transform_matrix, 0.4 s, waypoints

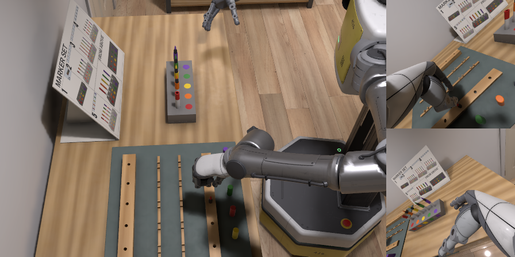R 526 -186 140, -2 90 -43, 91 -16 -38, 104, tips 9 -10 133, 25 112 135, 6 113 135, -11 113 131. L 500 467 98, 0 0 -100, -100 0 0, 9, tips 16 -32 134, 17 -69 136, 7 -47 80, -11 -43 71. Base. Camera 460 1104 1145, 8 -62 -78, -99 -13 0
right matrix: 0.410 0.912 -0.016 0.526 0.395 -0.161 0.904 -0.186 0.822 -0.377 -0.426 0.140; gripper: 0.104; thumb: 0.009 -0.010 0.133; index: 0.025 0.112 0.135; middle: 0.006 0.113 0.135; ring: -0.011 0.113 0.131
left matrix: -0.004 -1.000 0.002 0.500 -1.000 0.004 -0.001 0.467 0.001 -0.002 -1.000 0.098; gripper: 0.009; thumb: 0.016 -0.032 0.134; index: 0.017 -0.069 0.136; middle: 0.007 -0.047 0.080; ring: -0.011 -0.043 0.071
base: 0.000 0.000 0.000

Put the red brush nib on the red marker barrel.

right matrix: 0.409 0.912 -0.016 0.526 0.395 -0.161 0.905 -0.187 0.822 -0.377 -0.426 0.139; middle: 0.007 0.113 0.135
left matrix: 0.003 -1.000 0.002 0.491 -1.000 -0.003 -0.001 0.490 0.001 -0.002 -1.000 0.070; gripper: 0.010; index: 0.017 -0.068 0.136; ring: -0.011 -0.044 0.071
